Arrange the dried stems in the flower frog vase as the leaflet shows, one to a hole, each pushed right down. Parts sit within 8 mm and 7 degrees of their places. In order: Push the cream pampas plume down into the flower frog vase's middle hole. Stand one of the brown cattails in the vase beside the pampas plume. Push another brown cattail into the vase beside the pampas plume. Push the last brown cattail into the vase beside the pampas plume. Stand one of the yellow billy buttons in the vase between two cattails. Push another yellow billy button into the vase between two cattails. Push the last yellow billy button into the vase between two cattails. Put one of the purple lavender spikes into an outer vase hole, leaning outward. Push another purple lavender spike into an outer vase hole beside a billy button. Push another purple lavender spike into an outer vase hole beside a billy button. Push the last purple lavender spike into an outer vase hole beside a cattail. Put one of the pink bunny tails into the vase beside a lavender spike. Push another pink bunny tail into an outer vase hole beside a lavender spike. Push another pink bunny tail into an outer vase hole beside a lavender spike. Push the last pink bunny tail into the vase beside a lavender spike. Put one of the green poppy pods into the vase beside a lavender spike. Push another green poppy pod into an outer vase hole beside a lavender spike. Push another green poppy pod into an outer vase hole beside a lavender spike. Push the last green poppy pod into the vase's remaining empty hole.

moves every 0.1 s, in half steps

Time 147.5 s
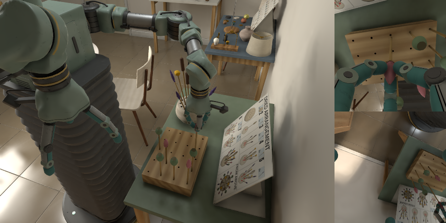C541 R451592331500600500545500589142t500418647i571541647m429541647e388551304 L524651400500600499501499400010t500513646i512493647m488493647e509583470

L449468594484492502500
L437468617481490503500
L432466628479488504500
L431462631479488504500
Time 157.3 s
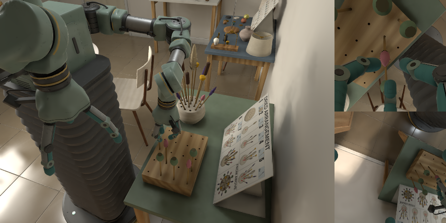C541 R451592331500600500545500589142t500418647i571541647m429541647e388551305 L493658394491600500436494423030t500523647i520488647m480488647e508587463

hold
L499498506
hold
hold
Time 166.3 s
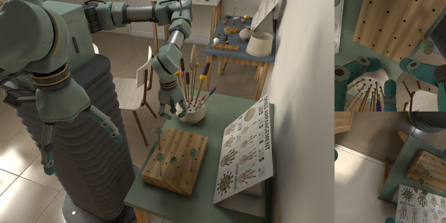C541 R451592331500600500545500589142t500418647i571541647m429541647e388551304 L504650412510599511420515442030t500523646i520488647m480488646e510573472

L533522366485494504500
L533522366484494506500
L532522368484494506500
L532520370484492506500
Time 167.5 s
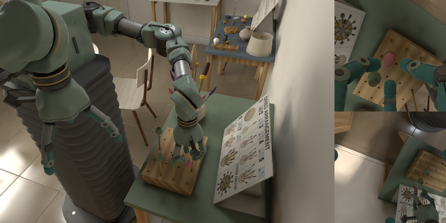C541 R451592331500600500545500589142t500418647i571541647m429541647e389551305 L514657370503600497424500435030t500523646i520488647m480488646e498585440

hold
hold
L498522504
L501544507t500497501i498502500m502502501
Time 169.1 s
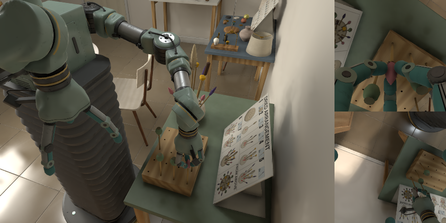C541 R451592331500600500545500589142t500418647i571541647m429541647e389551305 L515668370503600497424501435011t500515646i511494645m488493645e497592439

Lt500500499i499501500m501501500
Lt500495497i493504496m506504496
Lt500490494i487507491m513508491
Lm512507492
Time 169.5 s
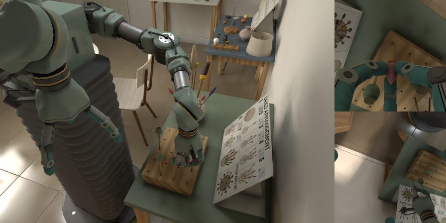C541 R451592331500600500545500589142t500418647i571541647m429541647e389551305 L515668370503600497424501435010t500514645i510494645m488493645e497592439

Li489506493m511506493
Lt500491496m511506494
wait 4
L498496506
hold
hold
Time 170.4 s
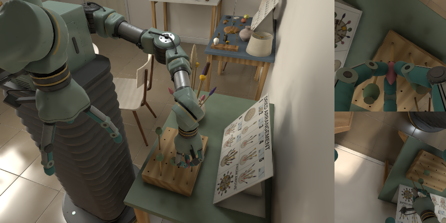C541 R451592331500600500545500589142t500418647i571541647m429541647e389551305 L514668370503600497424501435010t500514645i510494645m488493645e497592439

hold
L498462504
L497430503498500499500
L496404500
L497402503
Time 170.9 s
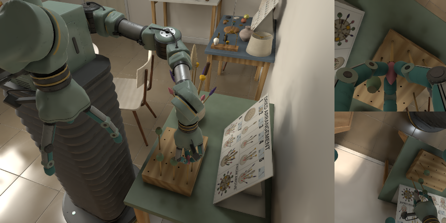C541 R451592331500600500545500589142t500418647i571541647m429541647e389551305 L514660370503600496424500435010t500514645i510494645m488493645e498586441

L514412513497492501500e509460510
L537424526494484504500e517468522
L564436549493476506500e522476544
L588440570491470507500e530480563
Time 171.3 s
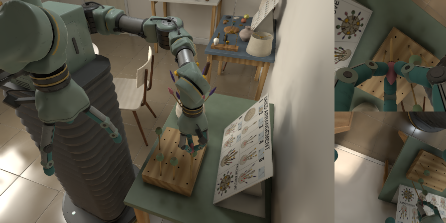C541 R451592331500600500545500589142t500418647i571541647m429541647e389551305 L519647373503600494428498430010t500514645i510494645m488493645e501579445

L598450592491468507500e533484580
L601458606491470507500
L597468615492470508500
L590476621494472508500
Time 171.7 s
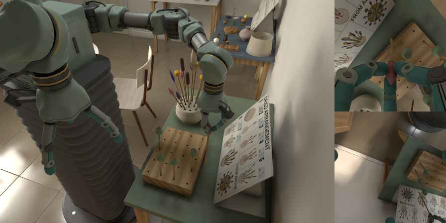C541 R451592331500600500545500589142t500418647i571541647m429541647e389551305 L535640388500599490441491419010t500514645i510494645m488493645e507577459

L583482627494470508500
L577486631496470509500
L571490635496470509500
L567492639497472512500
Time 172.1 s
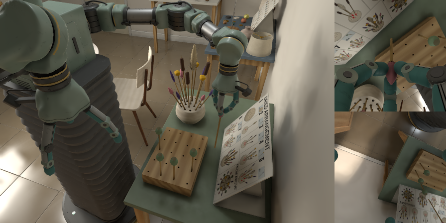C541 R451592331500600500545500589142t500418647i571541647m429541647e388551304 L548638408497599486456486411010t500514645i510494645m488493645e510576475

L561496643499472513500
L554498645499470513500
L546500646501470513500
L538500646503468514500
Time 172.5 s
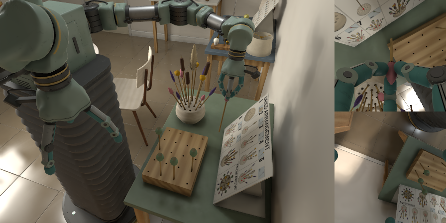C541 R451592331500600500545500589142t500418647i571541647m429541647e388551304 L558638431492598485472483405010t500514645i510494645m488493645e511576489

L530502648504468515500
L521504650504468517500
L512506651506468518500
L505508652507466518500m510507494
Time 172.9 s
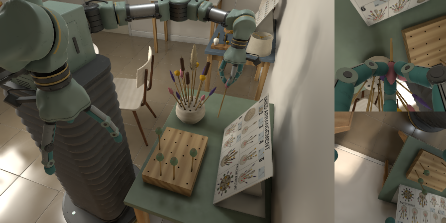C541 R451592331500600500545500589142t500418647i571541647m429541647e388551304 L562639454486598485491483402010t500514645i510494645m488493645e510576501

L492510651509464519500
L480512648510462522500
L466518640512460523500
L459522626512462523500
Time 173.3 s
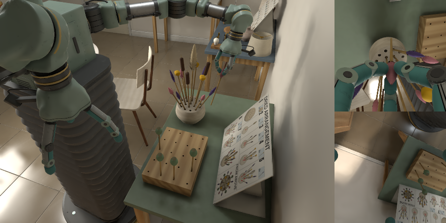C541 R451592332500600500545500589142t500418647i571541647m429541647e388551304 L560641478478596486514489402010t500514645i510494645m488493645e507577513

L458526598511466520500
L465524568511472515500
L476518535
L487508516
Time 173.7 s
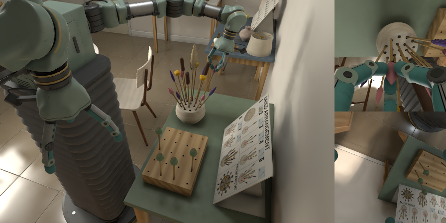C541 R451592332500600500545500589142t500418647i571541647m429541647e388551304 L555645492471595487531496405010t500514645i510494645m488493645e505579520

hold
hold
L496498500
hold
hold
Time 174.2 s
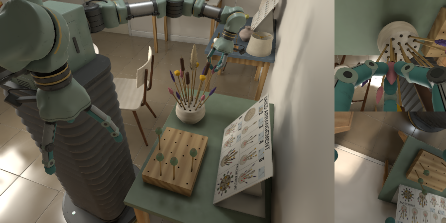C541 R451592332499600500545500589142t500418647i571541647m429541647e389551304 L554646492470595487532497405010t500514645i510494645m488493645e505579521

hold
L494498498
L493498495
hold
hold
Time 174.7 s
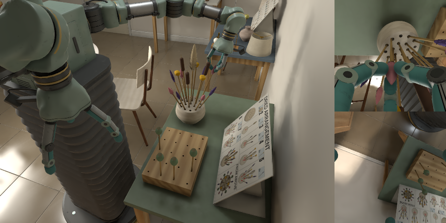C541 R451592332499600500545500589142t500418647i571541647m429541647e389551304 L554646492470595487532497405010t500514645i510494645m488493645e504579521

L496496500
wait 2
L491498496
L487502495i490507494m511507494
L487510495
L490518498
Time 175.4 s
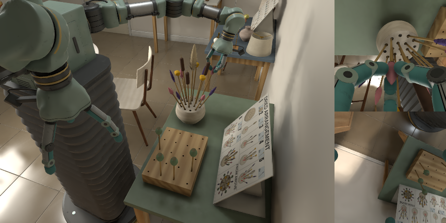C541 R451592332499600500545500589142t500418647i571541647m429541647e388551304 L553647491470595487532497405010t500514645i510495645m488493645e504580522

L494532499
L492542499
L487554495
L480554491
